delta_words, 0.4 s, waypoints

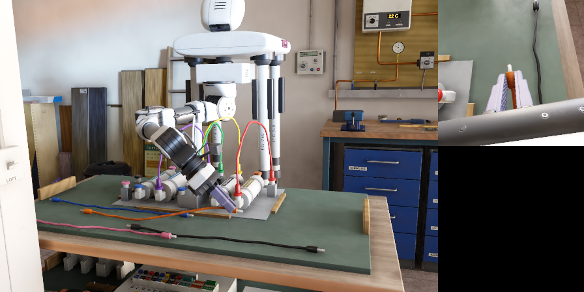R 22 343 987, 67 73 -15, -17 -4 -98, 13. Base. Camera 429, 0 18 98, 100 2 0

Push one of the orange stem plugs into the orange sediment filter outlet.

R left 18 up 90 near 2 tipnear 6 ccw 21 tipleft 13 close 13 B500500500
